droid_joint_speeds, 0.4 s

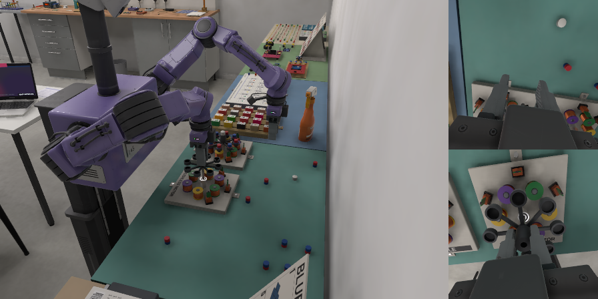R joints 124 10 74 114 -38 -82 114, 323 49 133, 0 0 -100, 6 -100 0, 24. L joints 143 34 28 96 -25 -79 51, 529 266 146, 0 0 -100, 0 -100 0, 44. Torso joints 786. Base. Camera 638 -798 732, -23 82 -53, 96 27 -1

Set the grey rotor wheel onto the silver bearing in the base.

[-0.03, -0.01, -0.03, 0.02, -0.06, 0.05, 0.00, 0.99, 0.00, 0.00, 0.00, 0.00, 0.00, 0.00, 0.00, 0.53, 0.000, 0.000, 0.000, 0.000]
